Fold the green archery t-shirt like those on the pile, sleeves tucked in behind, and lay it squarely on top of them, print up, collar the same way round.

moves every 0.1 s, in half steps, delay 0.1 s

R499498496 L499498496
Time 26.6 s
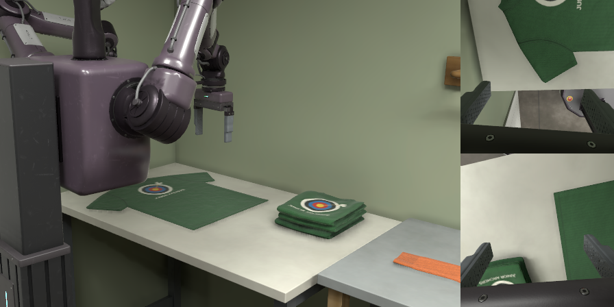C514 R491587644500600500433500574110e487486567 L403594716500600500567500426110e350508664

hold
L498500498500500498500
L494504499499500496500
L490510500499502494500
L488516500497504492500e483524505
L486520498496504490500e479534508
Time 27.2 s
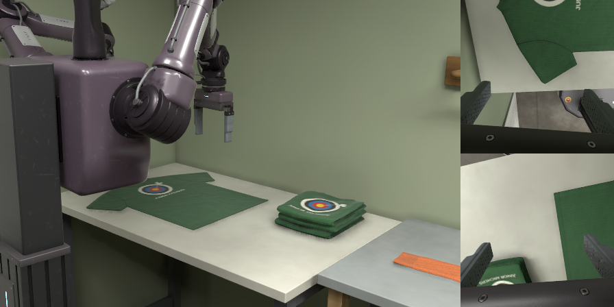C514 R491587644500600500433500574110e487487567 L401596716504600498566496425110e347511664

L488528498496504488500e475540506
L489534496494508487500e475544508
L495542493493510485500e475552510
L502548489493512483500e478560512
L512556486493516483500e483568517
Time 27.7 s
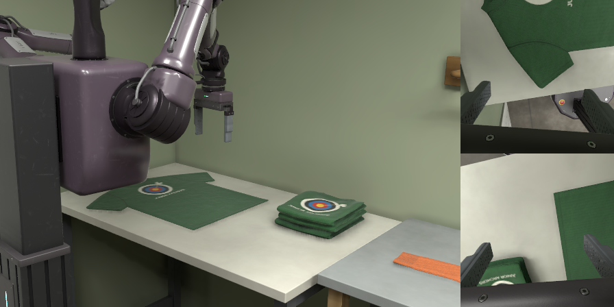C514 R491587644500600500433500574110e487487567 L399607715517598491558482421110e340524665

L523560482493522481500e489572520
L539562477493526481500e498574525
L550562473495528481500e507578527
L563562467495534481500e515578532
L577558463497540480500e531574538
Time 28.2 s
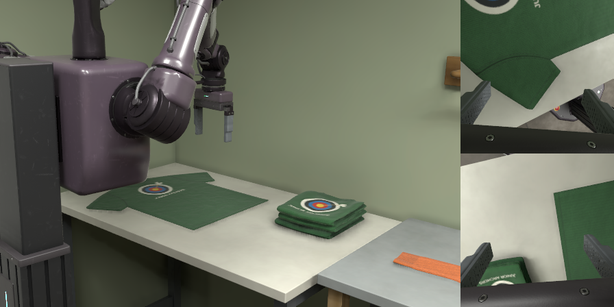C514 R491587644500600500433500574110e487486567 L411624710531592478531468411110e340544672

L585554460499542482500e539572538
L591546461503546483500e551564540
L594538458506550485500e564550542
L597526460510552486500e572532543
L591518463513554490500e577522538
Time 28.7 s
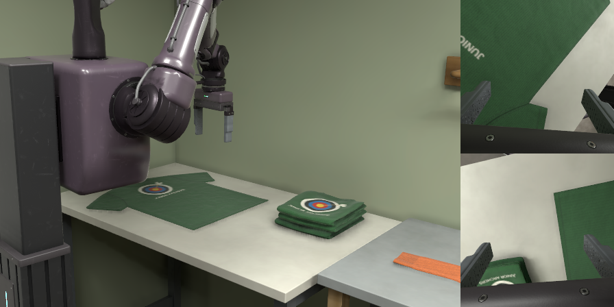C514 R491587644500600500433500574110e487487566 L436637699531588465483469406110e354558682

L584512466517556491500e583510539
L576508471519554493500e582498533
L568500481521552494500e582488529
L559494488522552498500e581478521
L552490497524550500500e578470516
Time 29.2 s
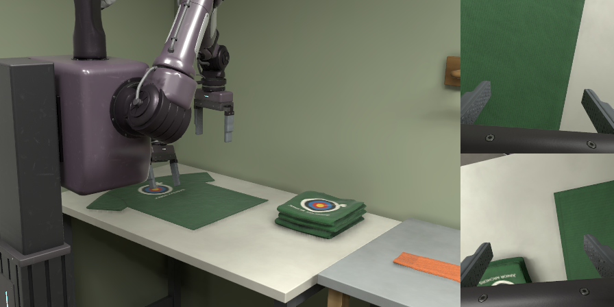C514 R491587644500600500433500574110e487486566 L456639693518593468436487424110e376557690

L543486505525546502500e575462514
L535482513525542504500e566460509
L529480517525538504500e559460502
R500498498 L524478520523532506500e555460499
L518476521521528507500e548462496
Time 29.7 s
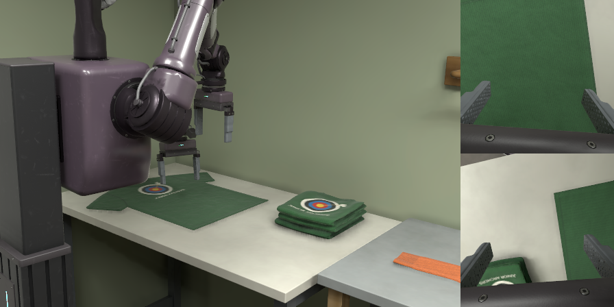C514 R491587644500600500433500574110e487486567 L466634697506599486412498453110e393546691

L514478522519524505500e538472496
L511478520517520503500e530474495
L507482515513514504500e523474494
L504486510509510505500
L503490504506506501500
